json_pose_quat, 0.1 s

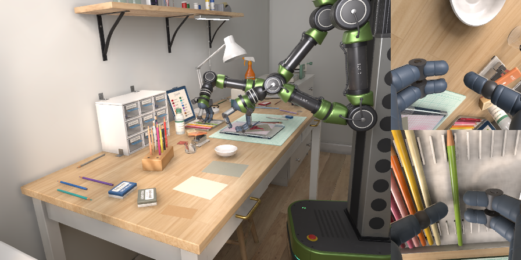R 673 -133 748, -1 0 -100, -36 -93 0, 17, tips 0 -17 129, 12 16 131, -12 16 131. L 500 220 817, 42 0 -91, 87 26 41, 17, tips 0 17 130, 12 -16 131, -12 -17 131. Base. Camera 402 1458 1188, 19 -94 -28, -98 -18 -6
{"right": {"position": [0.673, -0.133, 0.748], "rotation": [0.001, 0.984, -0.181, -0.003], "gripper": 0.017, "thumb": [0.000, -0.017, 0.129], "index": [0.012, 0.016, 0.131], "middle": [-0.012, 0.016, 0.131]}, "left": {"position": [0.500, 0.220, 0.817], "rotation": [0.172, 0.593, 0.775, 0.132], "gripper": 0.017, "thumb": [0.000, 0.017, 0.130], "index": [0.012, -0.016, 0.131], "middle": [-0.012, -0.017, 0.131]}, "base": [0.000, 0.000, 0.000]}

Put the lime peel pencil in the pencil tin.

{"right": {"position": [0.673, -0.133, 0.745], "rotation": [0.000, 0.984, -0.181, -0.002], "gripper": 0.016, "index": [0.012, 0.016, 0.130]}, "left": {"index": [0.012, -0.017, 0.131], "middle": [-0.012, -0.017, 0.130]}}
